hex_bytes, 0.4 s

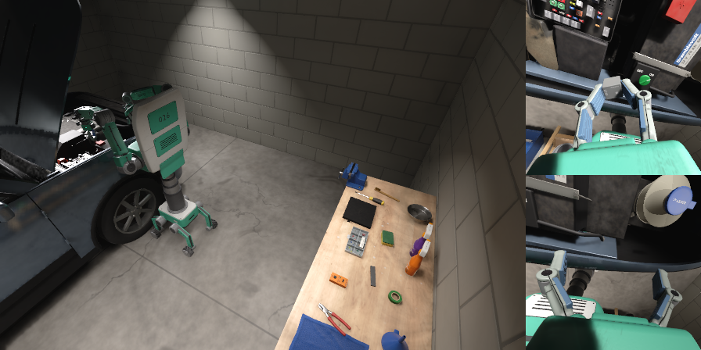R -1141 1080 2046, 0 100 0, 48 0 88, 116. L -1355 1069 1745, -1 100 1, -3 -1 100, 26. Base. Camera 2211, 0 64 77, 100 0 0

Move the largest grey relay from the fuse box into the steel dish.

8008008008008008000007997E47F97FF7FD86FFFF800800800
